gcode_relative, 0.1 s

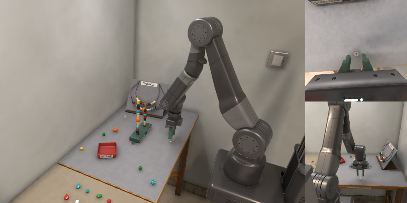R 418 -159 46, 0 0 -100, 1 -100 0, 31. Base. Camera 162 775 748, 33 -82 -47, -91 -40 5

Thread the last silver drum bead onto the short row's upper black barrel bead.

G91 G1 X0.6 Y-0.3 Z-7.3
